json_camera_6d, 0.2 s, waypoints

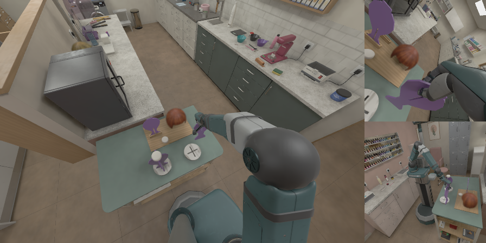R 114 18 792, 15 49 86, -32 -80 51, 1, tips 16 39 124, 22 54 126, 5 55 126. Base. Head 63 57. Camera 970, 0 -54 -84
{"arm": {"position": [0.114, 0.018, 0.792], "rotation": [-0.935, 0.353, -0.034, -0.320, -0.796, 0.514], "gripper": 0.001, "thumb": [0.016, 0.039, 0.124], "index": [0.022, 0.054, 0.126], "middle": [0.005, 0.055, 0.126]}, "base": [0.000, 0.000, 0.000], "head": [1.098, 1.001]}

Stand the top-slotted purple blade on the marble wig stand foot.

{"arm": {"position": [0.062, 0.114, 0.768], "rotation": [-0.896, 0.436, -0.083, -0.423, -0.780, 0.461], "gripper": 0.000, "thumb": [0.018, 0.057, 0.117], "index": [0.020, 0.042, 0.121], "middle": [0.005, 0.048, 0.122]}, "base": [0.000, 0.000, 0.000], "head": [1.098, 1.001]}
